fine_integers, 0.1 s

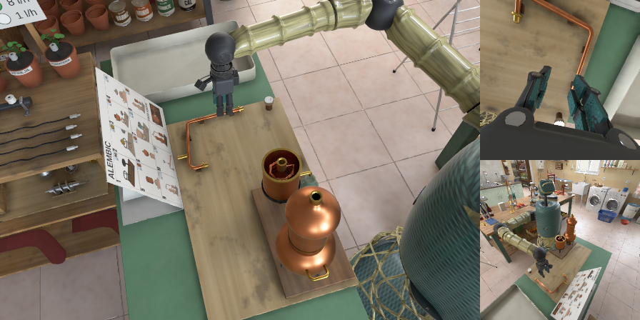R 829 115 922, 4 7 -100, 82 -58 0, 42. Camera 197 649 1903, 39 -36 -85, -75 -66 -6
82904,11544,92204,-27555,-14238,-1091,4222

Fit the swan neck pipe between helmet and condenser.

86486,11255,88776,-27626,-14735,-342,4222
